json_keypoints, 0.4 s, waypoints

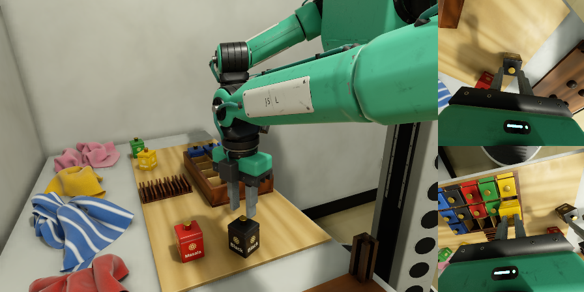R 443 48 933, 0 0 -100, -28 96 0, 15. L 462 268 869, -1 -1 -100, -65 76 0, 32. Base. Camera 527 753 1187, -5 -93 -35, -100 7 -6
{"right": {"points": [443.6, 47.8, 1052.9, 448.1, 30.9, 932.9, 438.2, 64.4, 932.9]}, "left": {"points": [462.7, 268.9, 988.7, 445.1, 287.9, 868.7, 478.9, 248.6, 868.7]}, "base": [0.0, 0.0, 0.000]}

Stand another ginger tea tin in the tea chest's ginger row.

{"right": {"points": [444.7, 46.2, 1035.1, 447.0, 36.3, 915.2, 441.3, 55.4, 915.1]}, "left": {"points": [463.0, 272.0, 972.1, 445.5, 290.6, 852.0, 479.5, 251.4, 852.2]}, "base": [0.1, 0.0, 0.000]}
